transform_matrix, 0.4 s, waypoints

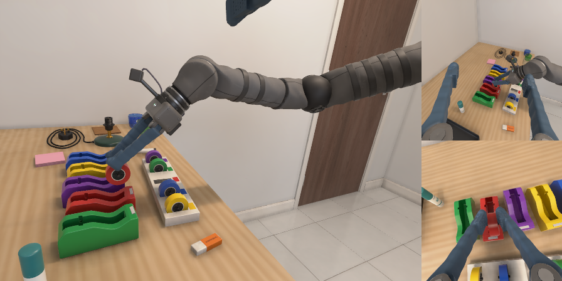R 750 82 128, 52 48 -70, 67 -74 0, 17. L 534 219 415, 88 -39 -28, -44 -89 -11, 124. Camera 418 487 355, 28 -90 -33, -94 -32 8
right matrix: 0.520 0.675 0.524 0.750 0.474 -0.738 0.480 0.082 0.710 -0.002 -0.704 0.128; gripper: 0.017
left matrix: 0.206 -0.436 0.876 0.534 -0.218 -0.893 -0.394 0.219 0.954 -0.110 -0.279 0.415; gripper: 0.124

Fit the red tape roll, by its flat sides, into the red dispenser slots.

right matrix: 0.495 0.675 0.547 0.765 0.453 -0.738 0.500 0.109 0.741 0.001 -0.671 0.119; gripper: 0.009
left matrix: 0.205 -0.437 0.875 0.534 -0.218 -0.893 -0.395 0.219 0.954 -0.110 -0.279 0.415
